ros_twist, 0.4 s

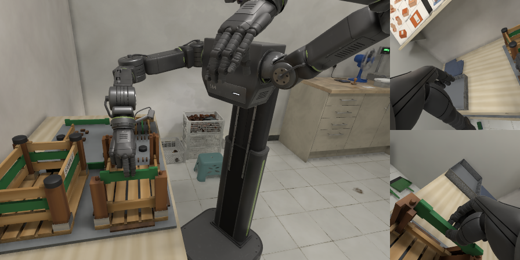R 574 56 196, 0 -1 -100, 50 86 -1, 5, tips 13 30 104, 20 47 105, 5 48 105, -9 36 47, -18 35 43. L 491 289 499, 0 0 -100, -100 0 0, 81, tips 13 10 103, 18 -89 104, 3 -90 105, -11 -90 102, -24 -88 86. Base. Camera 813 531 570, -64 -64 -42, -72 69 7

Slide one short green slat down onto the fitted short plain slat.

right_twist: {linear: {x: 0.001, y: 0.000, z: -0.091}, angular: {x: -0.02, y: -0.01, z: 0.00}}
right_gripper: {position: 0.000}
right_thumb: {thumb_x: 0.000, thumb_y: 0.000, thumb_z: 0.000}
right_index: {index_x: 0.000, index_y: 0.000, index_z: 0.000}
right_middle: {middle_x: 0.000, middle_y: 0.000, middle_z: 0.000}
right_ring: {ring_x: 0.000, ring_y: 0.000, ring_z: 0.000}
right_little: {little_x: 0.000, little_y: 0.000, little_z: 0.000}
left_twist: {linear: {x: 0.000, y: 0.000, z: 0.000}, angular: {x: 0.00, y: 0.00, z: 0.00}}
left_gripper: {position: 0.081}
left_thumb: {thumb_x: 0.000, thumb_y: 0.000, thumb_z: 0.000}
left_index: {index_x: 0.000, index_y: 0.000, index_z: 0.000}
left_middle: {middle_x: 0.000, middle_y: 0.000, middle_z: 0.000}
left_ring: {ring_x: 0.000, ring_y: 0.000, ring_z: 0.000}
left_little: {little_x: 0.000, little_y: 0.000, little_z: 0.000}
cmd_vel: {linear: {x: 0.000, y: 0.000}, angular: {z: 0.000}}
